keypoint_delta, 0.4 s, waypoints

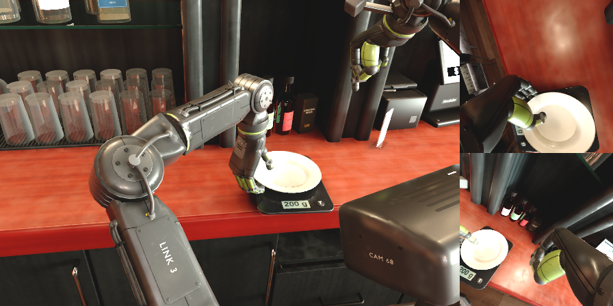R 265 262 659, 0 100 0, -14 0 99, 0, tips 26 47 83, 17 51 126, 6 44 79, -10 40 68, -23 39 63. L 88 482 653, 59 75 31, 66 -66 35, 31, tips 15 -24 124, 21 -70 126, 4 -70 125, -13 -71 122, -27 -72 109. Camera 1628, 2 55 84, 100 -3 0

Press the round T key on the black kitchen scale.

R498509491497501504494500504t496498498i500498499m500500496r500500499l500500497 L492500496505493502500501500t500500500i500499500m500500500r500501500l500500500
